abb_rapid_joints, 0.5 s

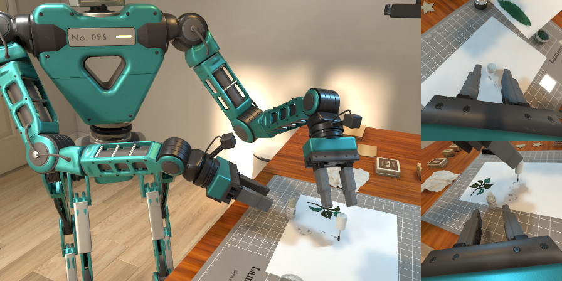R joints 33 -14 -55 70 -139 39 -23, 438 282 51, 27 85 -45, 95 -31 0, 39. L joints 16 30 12 99 41 -79 163, 536 393 81, 65 -14 -75, -21 -98 0, 39. Torso joints 136. Camera 1064 -43 452, -88 29 -36, 31 95 1
T_ROB_R: MoveAbsJ [32.9,-13.6,-55.4,70.1,-139.2,39.0,-23.2], vmax, fine, tool0;
T_ROB_R: g_MoveTo 39.5;
T_ROB_L: MoveAbsJ [15.7,30.0,12.2,98.9,41.0,-79.5,163.2], vmax, fine, tool0;
T_ROB_L: g_MoveTo 38.5;
Set_torso [135.6];

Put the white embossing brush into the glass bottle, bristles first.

T_ROB_R: MoveAbsJ [45.5,-8.7,-73.2,68.4,-134.2,28.8,-5.7], vmax, fine, tool0;
T_ROB_L: MoveAbsJ [16.0,28.5,12.8,98.3,39.8,-79.6,162.0], vmax, fine, tool0;
